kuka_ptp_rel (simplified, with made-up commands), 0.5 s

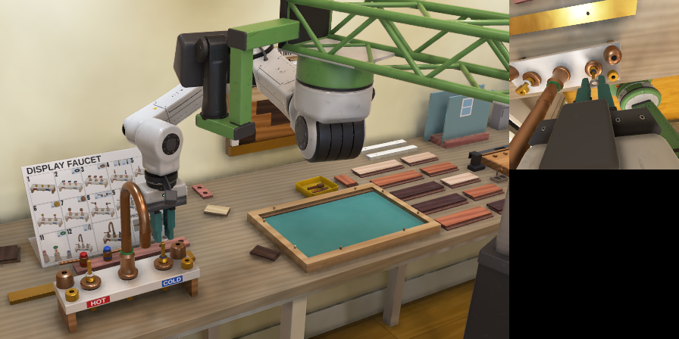R joints 31 98 -107 121 -92 71 -74, 643 153 949, 0 0 -100, -30 -95 0, 17. Torso joints 440. Base. Camera -320 948 1670, 60 -68 -41, -74 -67 3

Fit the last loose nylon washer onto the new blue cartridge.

PTP_REL {A1 -0.49, A2 -0.98, A3 -1.14, A4 -0.65, A5 -1.26, A6 -0.52, A7 0.14}
GRIP(13.3)
